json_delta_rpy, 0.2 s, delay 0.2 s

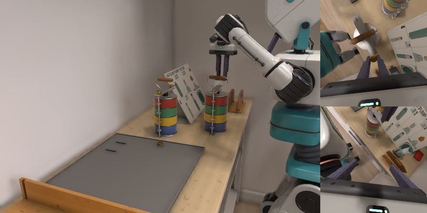R 198 -264 1198, 34 20 -92, 78 -61 15, 128. L 413 -72 1110, 0 0 -100, 99 -12 0, 25. Base. Camera -53 1204 1376, 53 -80 -30, -84 -55 -2

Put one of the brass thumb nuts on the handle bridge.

{"left": {"position": {"x": 1.4, "y": 5.8, "z": -0.5}, "rotation": {"roll": 0.0, "pitch": 0.0, "yaw": 3.5}, "grip": 0.00}}
